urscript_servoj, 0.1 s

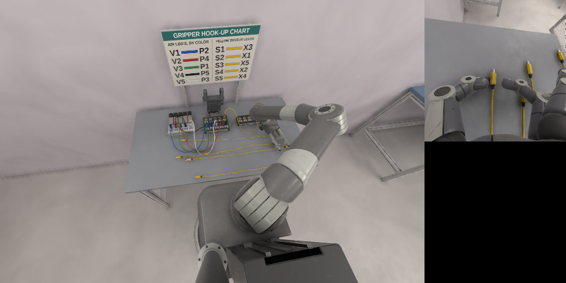R joints 59 81 49 92 98 -99 73, 529 -398 878, -16 -67 -72, -99 9 14, 24, tips 0 -25 158, 30 124 157, 0 23 160, -30 124 157. Torso joints 909. Base. Camera 7 146 1763, 51 -8 -86, -15 -99 0
servoj([1.0219, 1.4167, 0.8577, 1.6101, 1.7144, -1.7301, 1.2777])
rq_move(214)
set_thumb([0.000, -0.025, 0.158])
set_index([0.030, 0.124, 0.157])
set_middle([0.000, 0.023, 0.160])
set_ring([-0.030, 0.124, 0.157])
set_torso([0.909])
set_base([0.000, 0.000, 0.0000])

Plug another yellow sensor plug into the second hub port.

servoj([1.0233, 1.4461, 0.8586, 1.5958, 1.6892, -1.7310, 1.2822])
set_thumb([0.000, -0.025, 0.157])
set_ring([-0.030, 0.124, 0.158])
set_base([0.000, 0.000, -0.0001])
